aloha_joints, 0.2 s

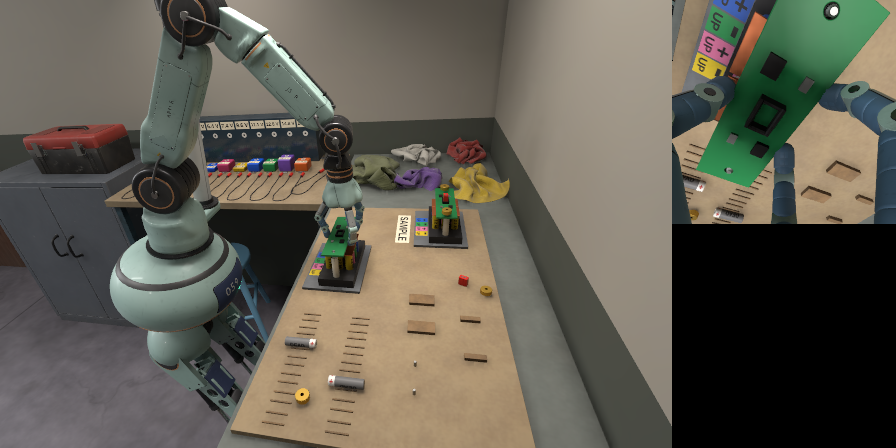R joints -9 14 121 -2 37 10, 388 61 968, 1 0 -100, 100 -1 1, 63, tips 0 -47 147, 31 18 146, -31 18 146. Torso joints 288. Base. Camera 570 -714 1455, -22 84 -50, 97 20 -9
[-0.152, 0.249, 2.113, -0.029, 0.652, 0.180, 0.44, 0.000, -0.047, 0.147, 0.031, 0.018, 0.146, -0.031, 0.018, 0.146, 0.288, 0.000, 0.000, 0.000]

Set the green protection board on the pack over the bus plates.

[-0.152, 0.256, 2.118, -0.029, 0.640, 0.182, 0.33, 0.000, -0.031, 0.144, 0.028, 0.008, 0.144, -0.027, 0.008, 0.144, 0.288, 0.000, 0.000, 0.000]
